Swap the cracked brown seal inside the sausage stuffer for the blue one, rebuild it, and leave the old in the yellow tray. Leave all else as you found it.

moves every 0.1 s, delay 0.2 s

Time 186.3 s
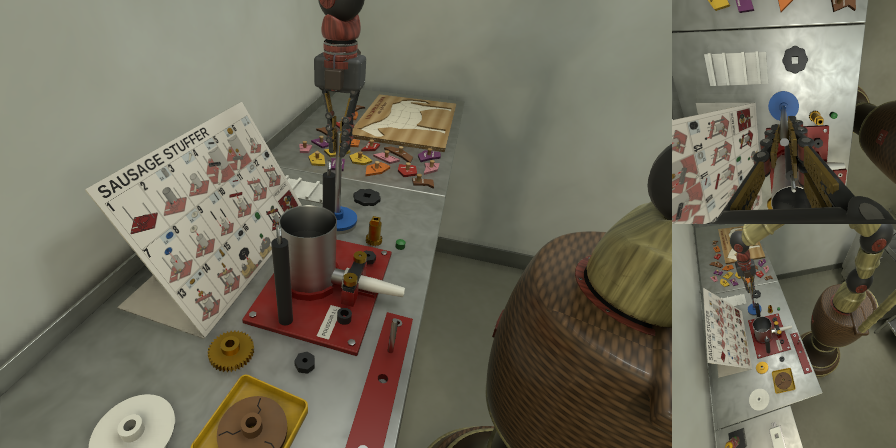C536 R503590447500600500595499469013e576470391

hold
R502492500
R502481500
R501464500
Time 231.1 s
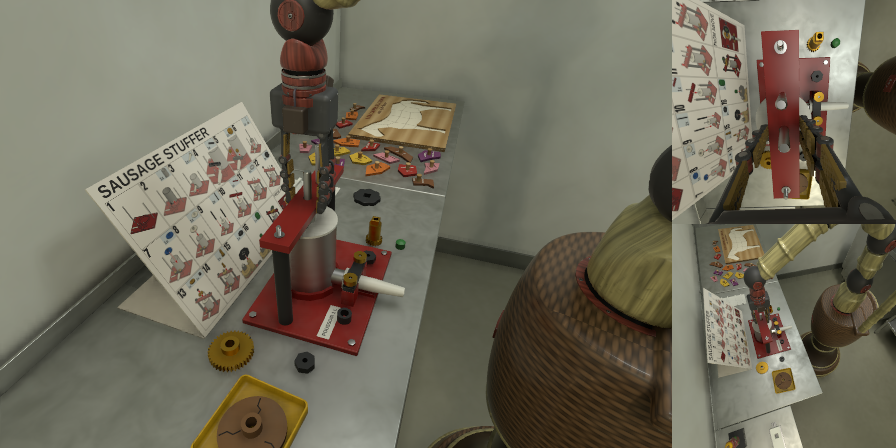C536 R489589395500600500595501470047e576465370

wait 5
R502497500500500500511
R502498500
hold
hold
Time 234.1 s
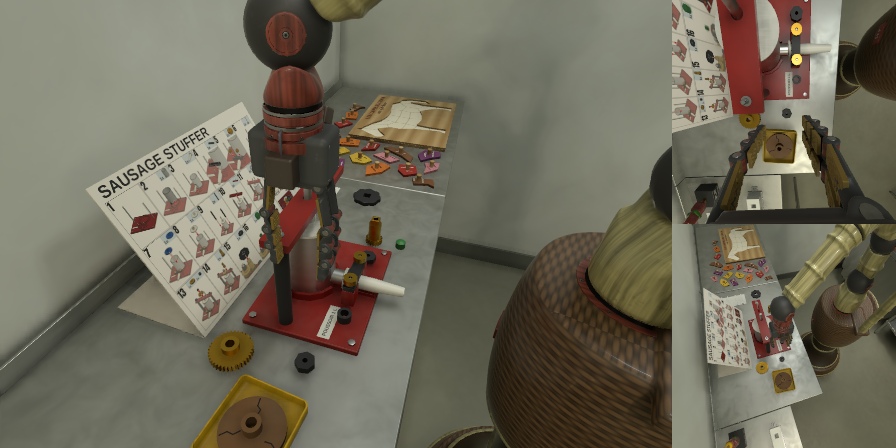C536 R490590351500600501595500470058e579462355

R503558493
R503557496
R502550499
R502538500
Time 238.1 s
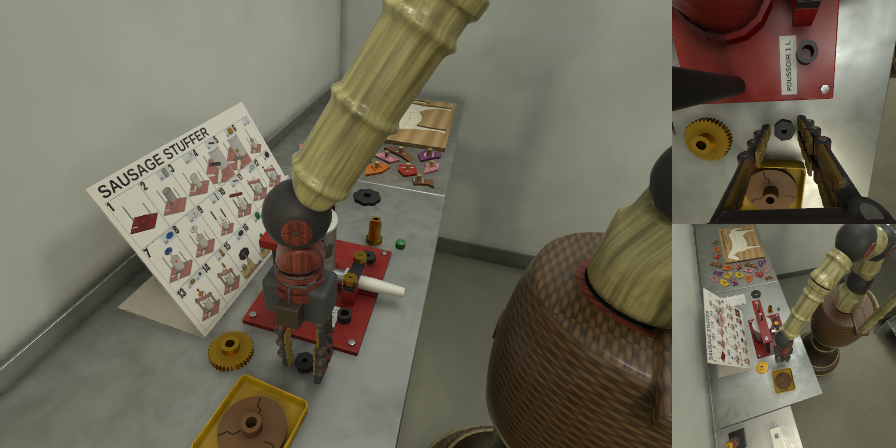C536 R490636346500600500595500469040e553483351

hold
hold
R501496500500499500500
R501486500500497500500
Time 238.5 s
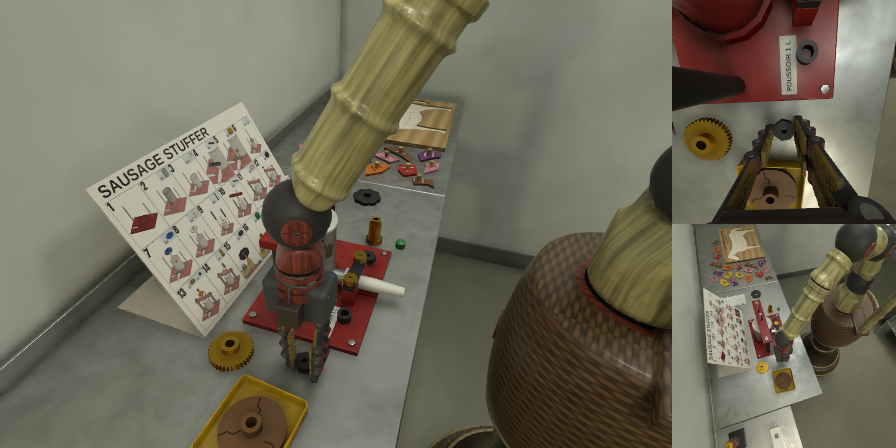C536 R490636346500600500595500469032e553483351

R501472500500494500500
R501456501500485500500
R501445501500476500500
R500440503500468500500
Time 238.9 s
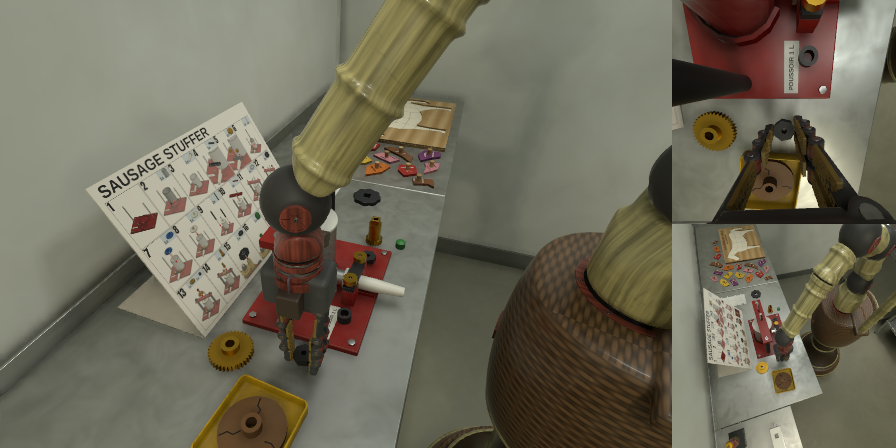C536 R490629346500600500597500475031e556480352

R499439504500464499500
R498440506500460499500
R496440508500459499500
R496441512500458499500
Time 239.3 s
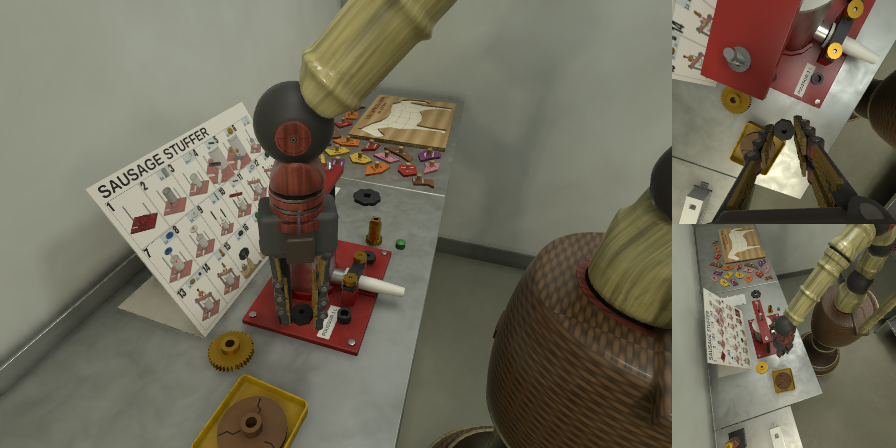C536 R490606347499600500598501520031e569469353

R494443517500458499500
R490450526500461500500
R487460534500465499500
R486477538500471499500
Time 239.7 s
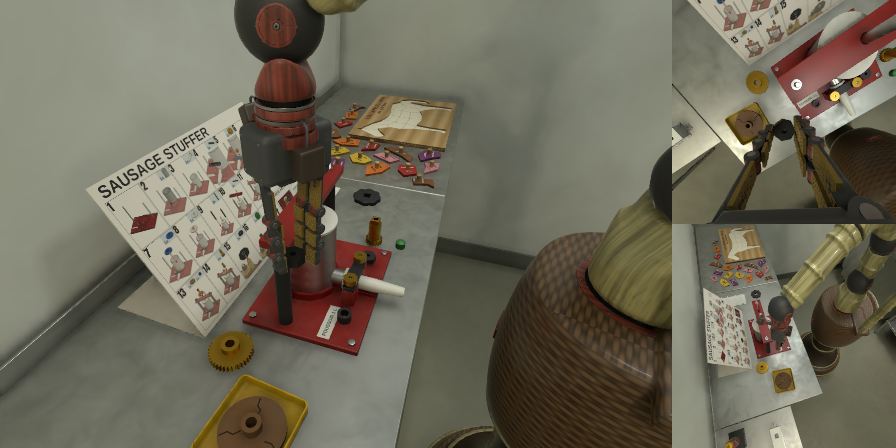C536 R487581354499600500566501575031e579461356

R486491535500477500500
R492508524500484500500
R497515512501490501500
R502512503
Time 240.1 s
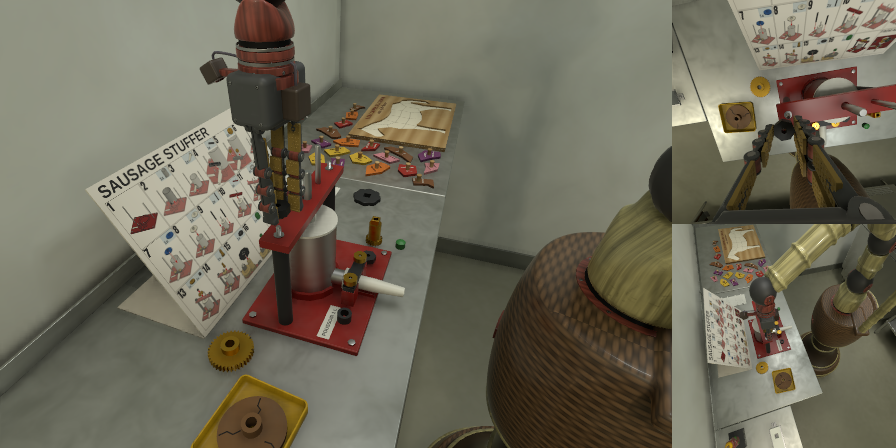C536 R481575366501600499540501592031e577462360

R502504500
R502498500500500500500
hold
hold
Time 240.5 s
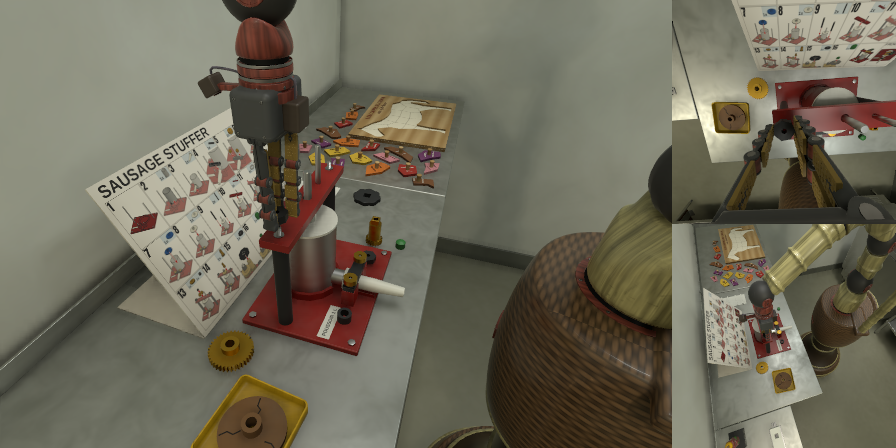C536 R481580368500600500534500594031e575463360

hold
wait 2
R502500500
R503502500
R503504500
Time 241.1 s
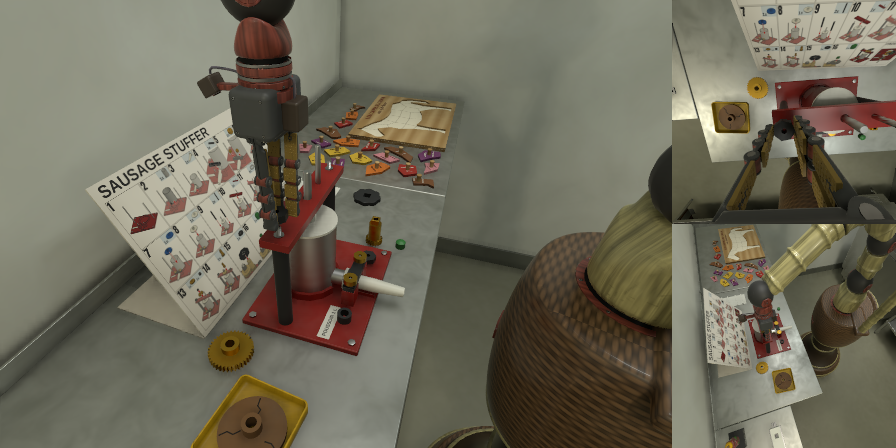C536 R481580368501600500534500594031e574463360

R503504500
R502504500
R501504500
R502504500
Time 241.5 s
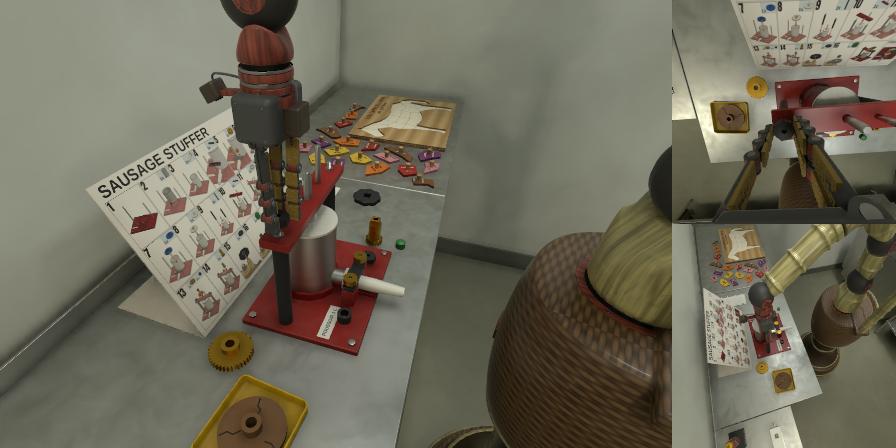C536 R481582368500600500534500594031e574464361

R502503500
R502502500
hold
hold
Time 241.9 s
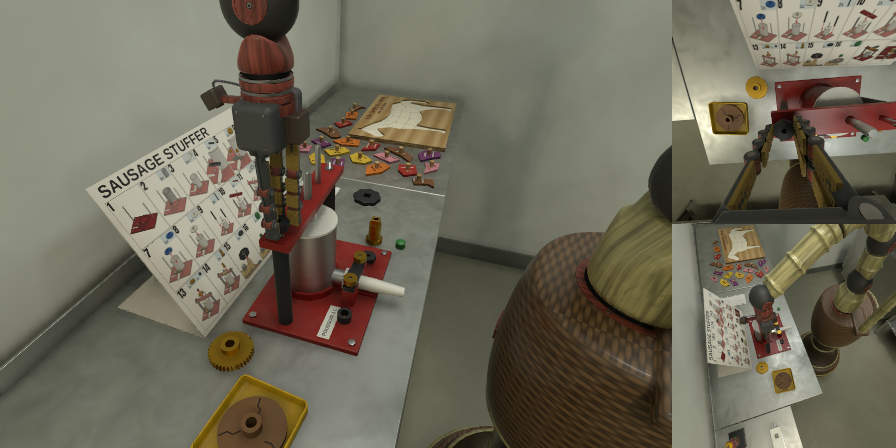C536 R481584368500600500534500594031e573464361

R502500500500523500500
R502500500500546500500
R502500501501558500500
R503500501501559500500
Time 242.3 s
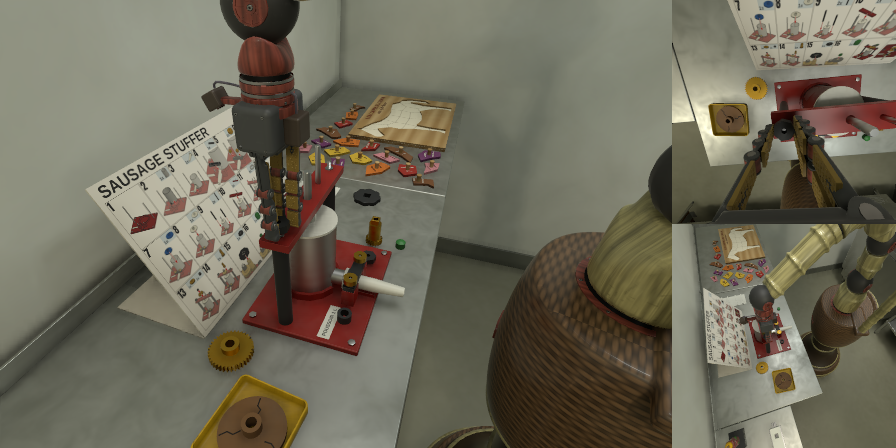C536 R481584368500600500552500586031e573464361

R503500501501560500500
R503500501501560499500
R504500501500560499500
R504500501500560499500
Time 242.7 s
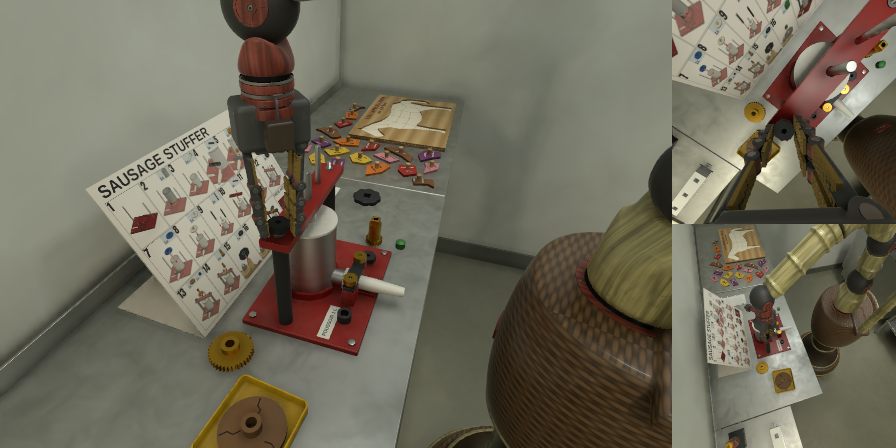C536 R481584367500600500598500520031e573464360

R505500501501560499500
R505500501501560499500
R505500501500560499500
R506500501500560499500
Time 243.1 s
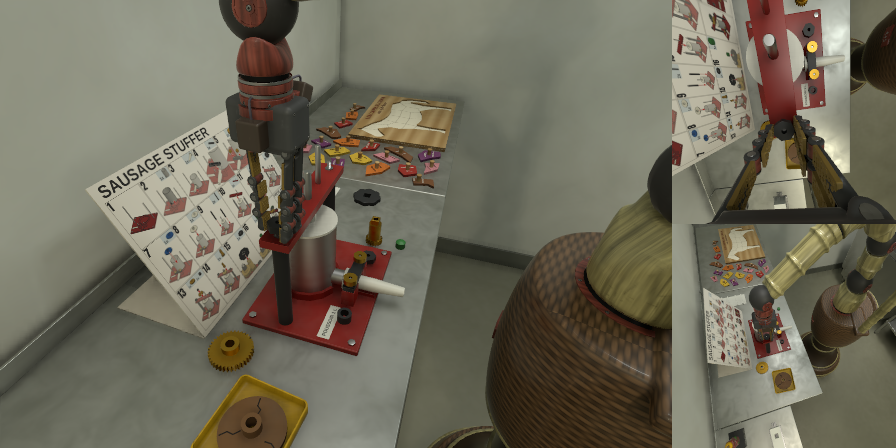C536 R480584368499600500587501450031e573464360

R506500500500559498500
R506500500500559498500
R505500499499560499500
R505500499499560499500
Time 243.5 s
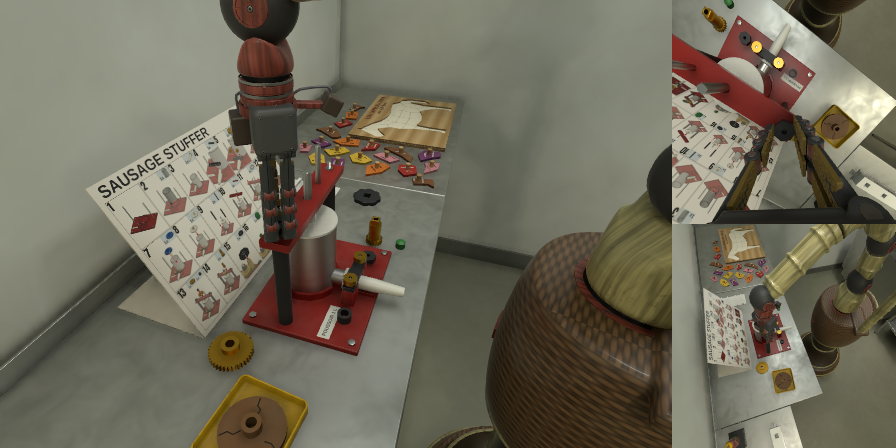C536 R480584368499600501522501403031e573464360

R505500499499560499500
R505500499500560499500
R505500498500560499500
R504500498500560499500
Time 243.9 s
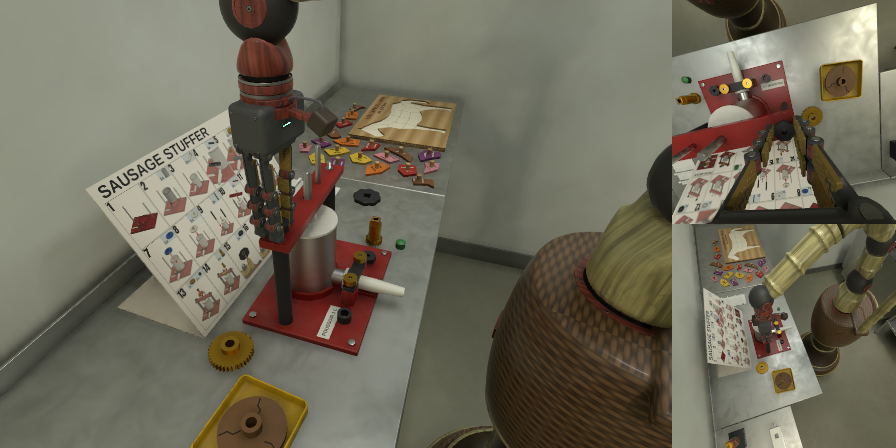C536 R481584368500600500435500424031e573464361

R504500498500560499500
R504500498500559500500
R504500498500559500500
R503500498500560499500
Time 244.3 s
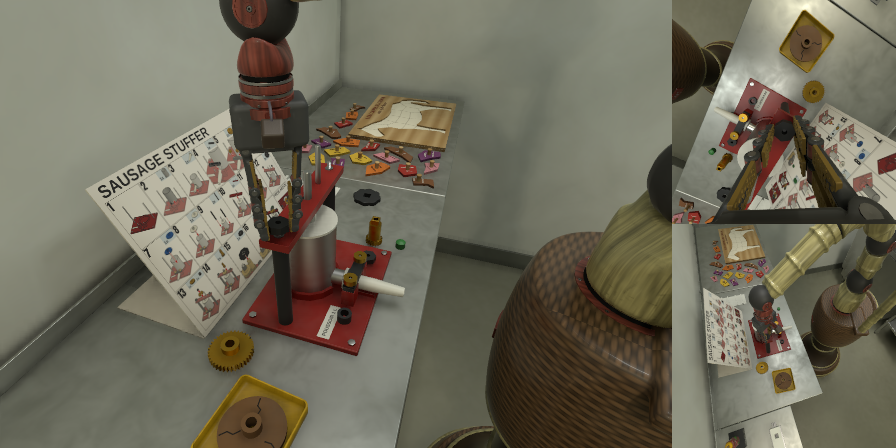C536 R481584368500600500400500497031e573464361

R503500499500560500500
R503500499500560500500
R503500499500560500500
R503500499500556500500
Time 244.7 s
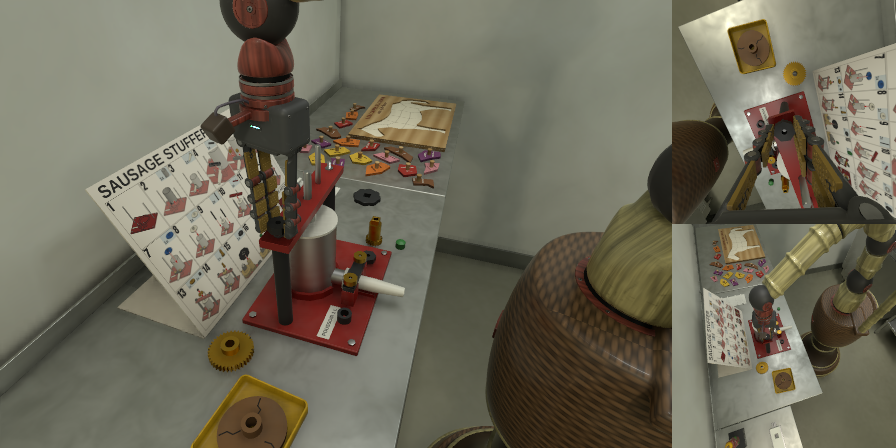C536 R481585368500600500430500571031e573464361

R503500499500537500500
hold
hold
hold
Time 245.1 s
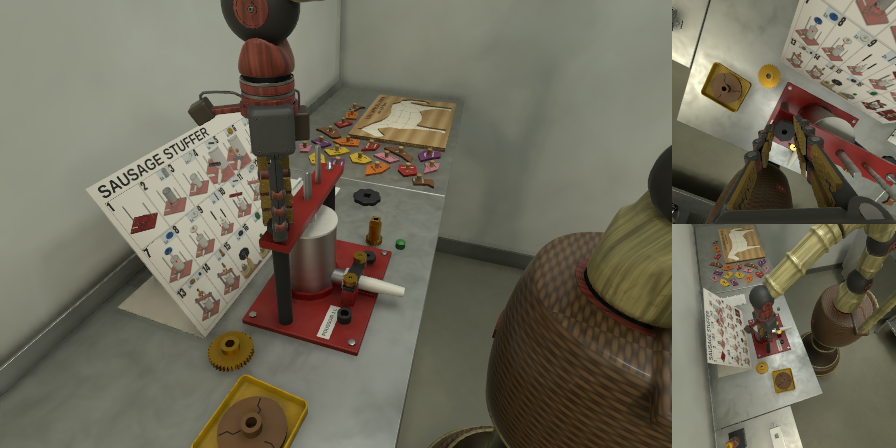C536 R481585368500600500485500599031e573464361

R502498500
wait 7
R502498500500500500512
hold
hold
hold
hold
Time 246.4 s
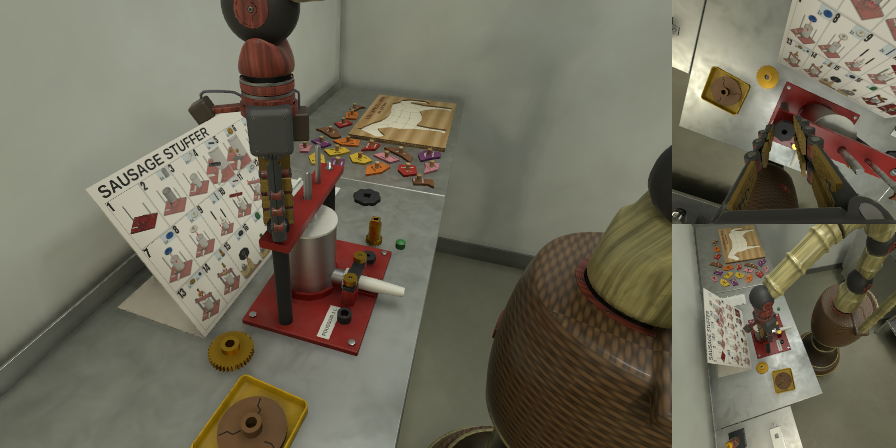C536 R481585368500600500486500599032e573464361

R501498501
R501499501500495500500
R502499501500473500500
R502499500499451500500
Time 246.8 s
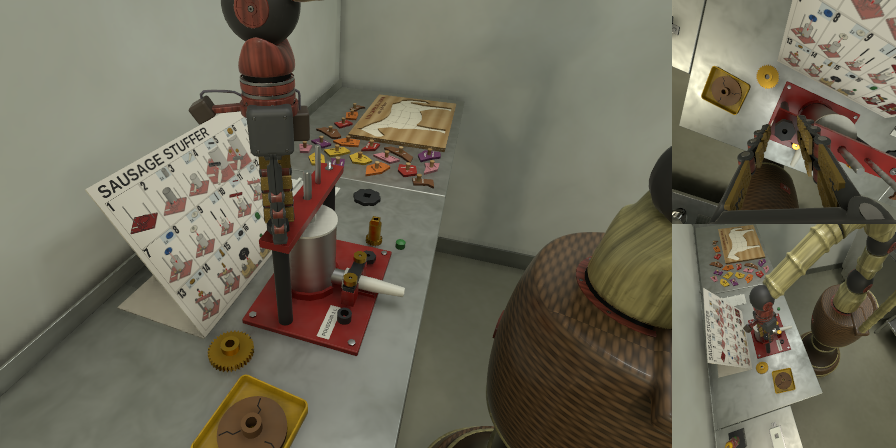C536 R481585368500600500484500599043e573464361

R502499500499439500500
R502499500499436500500
R502498500499435500500
R502498500499436500500
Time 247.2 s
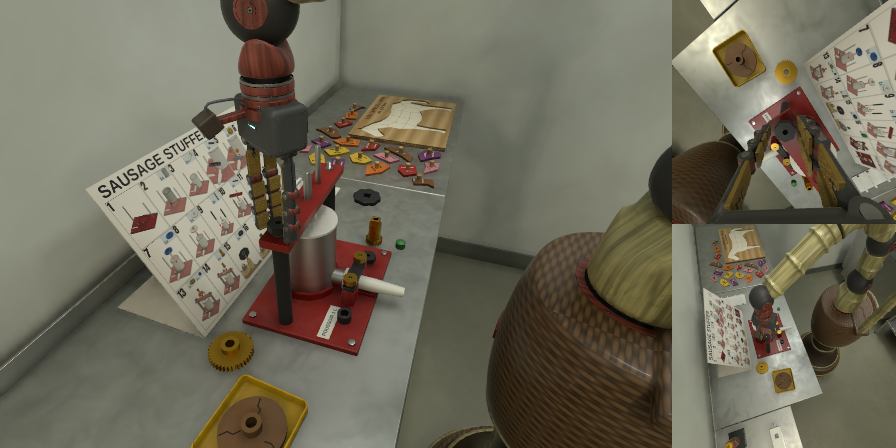C536 R481585368501600500420501560043e573464361

R502498500499436500500
R502498500499436501500
R501498501499436501500
R502498501500436500500
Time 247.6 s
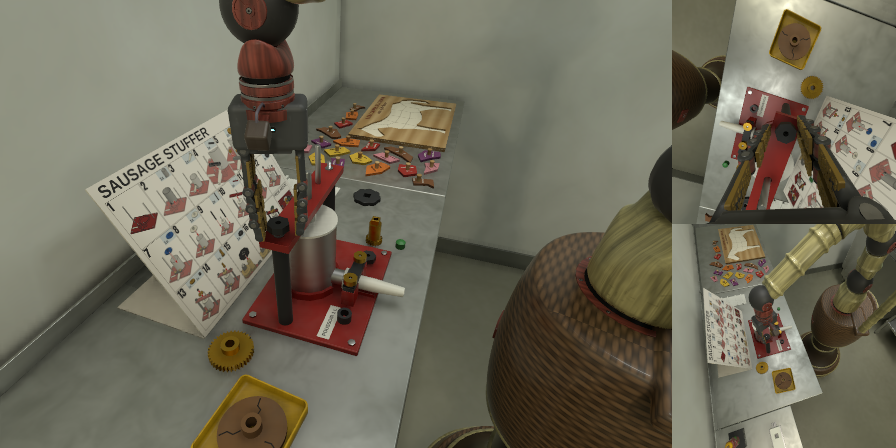C536 R481585368501600499401501485043e572464361

R502498501500436500500
R501498500499436500500
R501498500499436500500
R502498500499436500500
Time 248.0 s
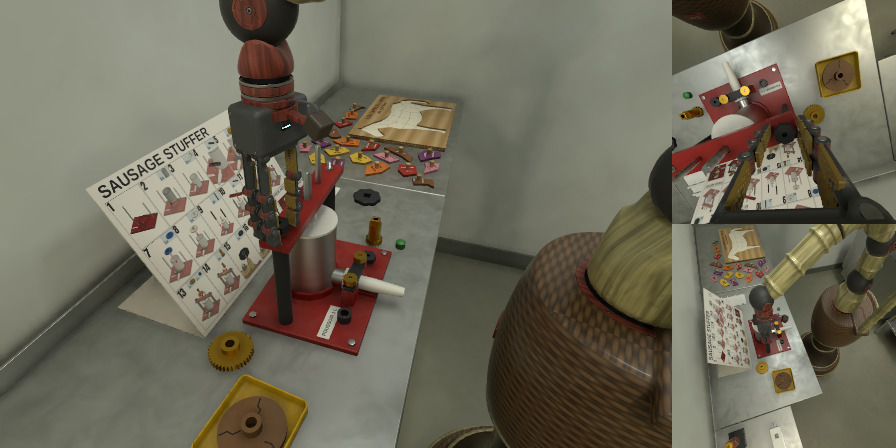C536 R481585368501600500460500408043e573464361

R502498500499436501500
R502498501499437501500
R502498501500437500500
R501498500500436500500
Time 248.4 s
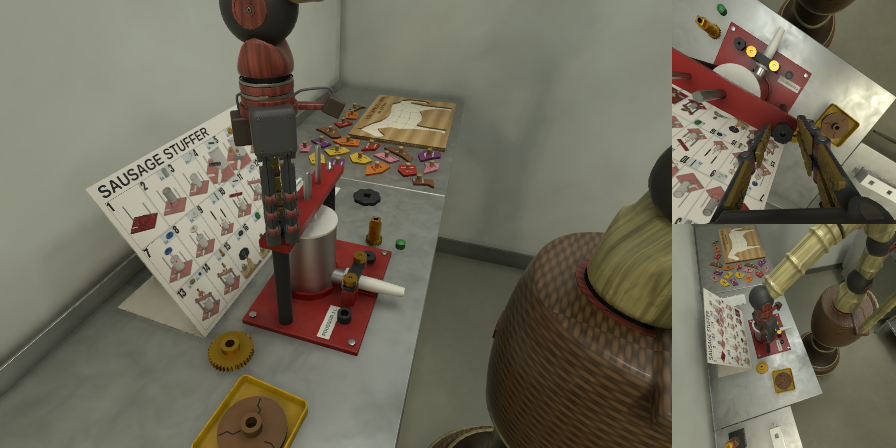C536 R481585368501600500547499412043e573464361

R501499500499436500500
R501498500499436501500
R502498501499436501500
R502498500499436501500
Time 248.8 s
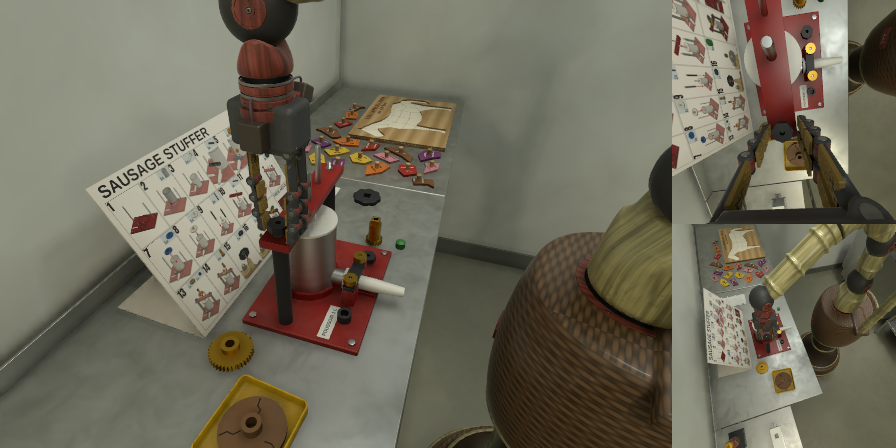C536 R481585368501600500598499481043e573464361

R502499500500436500500
R501498500500436500500
R501498500499436500500
R502498500499442500500
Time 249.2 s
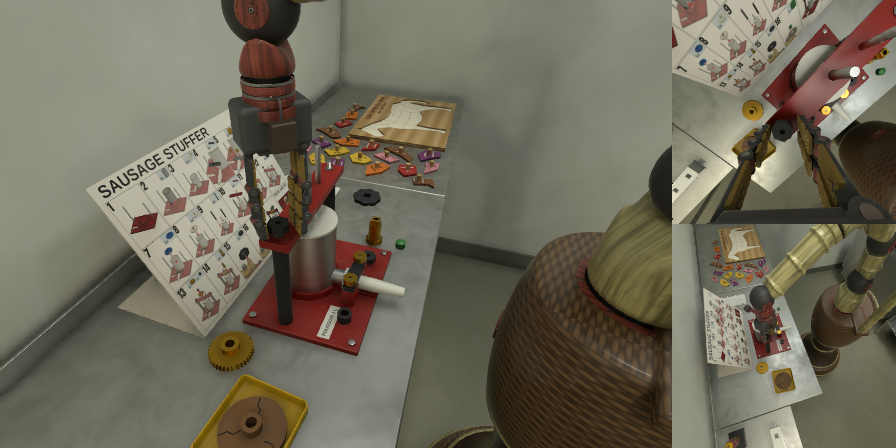C536 R481585368500600500576499565043e573464360

R502498501499463500500
hold
R502498500500498501500
hold
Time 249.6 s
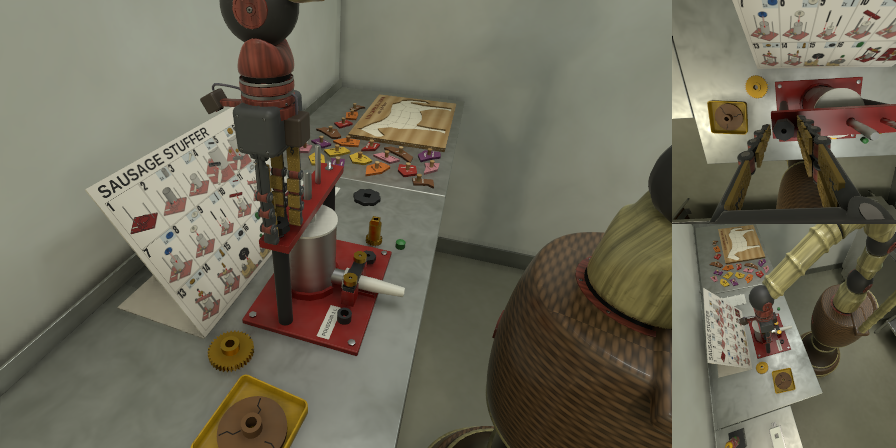C536 R481585368501600500531500595043e573464361

R502498500
R501498501500500500479
hold
hold
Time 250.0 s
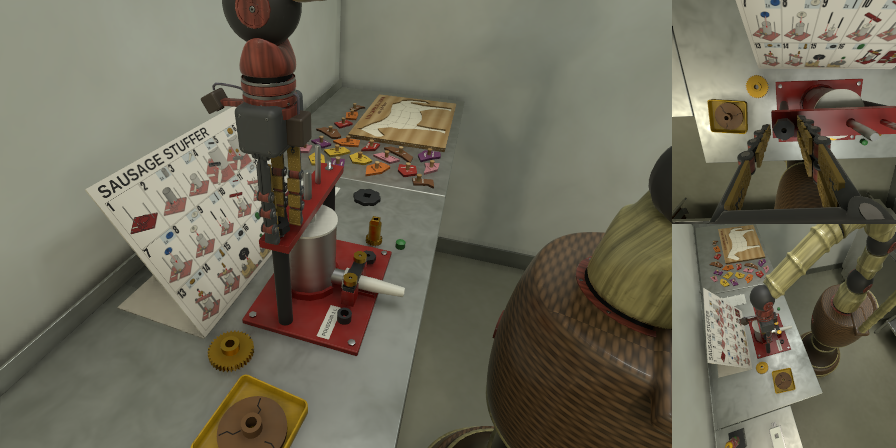C536 R481584368500600500530500595043e573464361

hold
hold
hold
hold
